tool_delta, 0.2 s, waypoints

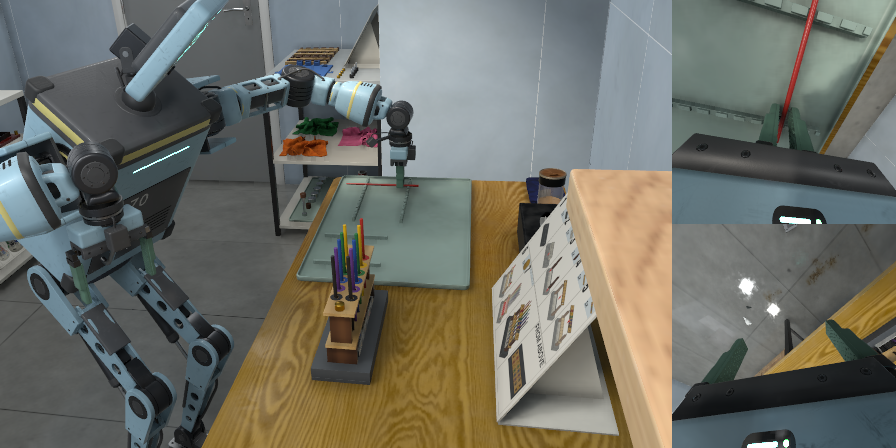R -401 571 965, 0 100 0, 71 0 70, 110. L 153 776 1818, 0 100 0, 19 1 98, 15. Base. Camera 804, -2 45 90, 100 5 0

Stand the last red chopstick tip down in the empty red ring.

R500500500 L500500506500500500500 B500500500
